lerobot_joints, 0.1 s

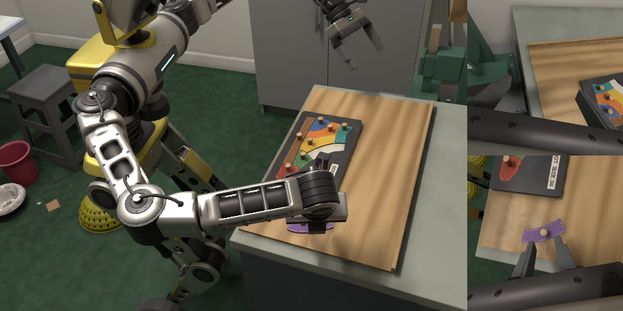R joints 81 48 -77 71 -71 91 -82, 511 -247 67, -12 44 -89, 96 26 0, 32. L joints 100 71 -99 101 -87 45 0, 550 298 131, 61 -35 -71, -50 -87 0, 110. Torso joints 328. Base. Camera 631 -850 809, -31 68 -66, 94 31 -12
{"right_j1.pos": 81.1, "right_j2.pos": 47.8, "right_j3.pos": -76.6, "right_j4.pos": 71.1, "right_j5.pos": -70.7, "right_j6.pos": 90.8, "right_j7.pos": -81.7, "right_grip.pos": 29, "left_j1.pos": 99.7, "left_j2.pos": 71.2, "left_j3.pos": -98.6, "left_j4.pos": 101.3, "left_j5.pos": -86.6, "left_j6.pos": 45.0, "left_j7.pos": 0.0, "left_grip.pos": 100, "t1.pos": 328.0, "forward.pos": 0.0, "left.pos": 0.0, "turn_left.pos": 0.0}

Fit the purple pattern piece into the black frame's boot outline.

{"right_j1.pos": 80.5, "right_j2.pos": 47.7, "right_j3.pos": -76.7, "right_j4.pos": 71.8, "right_j5.pos": -70.9, "right_j6.pos": 89.9, "right_j7.pos": -81.3, "right_grip.pos": 29, "left_j1.pos": 99.7, "left_j2.pos": 71.2, "left_j3.pos": -98.6, "left_j4.pos": 101.3, "left_j5.pos": -86.6, "left_j6.pos": 45.0, "left_j7.pos": 0.0, "left_grip.pos": 100, "t1.pos": 328.0, "forward.pos": -0.3, "left.pos": 0.0, "turn_left.pos": 0.0}
